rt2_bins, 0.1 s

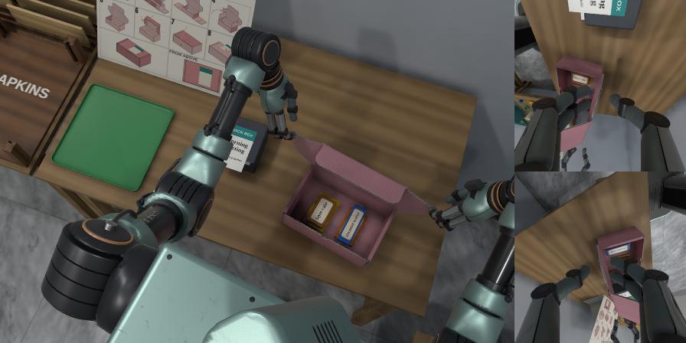R 522 -197 229, 1 38 -93, -96 27 10, 28, tips 0 -23 146, 12 22 147, -12 22 147. L 549 172 229, -4 -37 -93, 99 13 -10, 28, tips 0 23 145, 12 -22 147, -12 -22 147. Base. Camera 54 5 1279, 32 16 -93, 45 -89 0

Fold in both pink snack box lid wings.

0 129 133 117 127 127 128 199 128 128 128 128 128 128 128 128 128 128 123 116 128 127 129 200 128 128 128 128 128 128 128 128 128 128 128 128
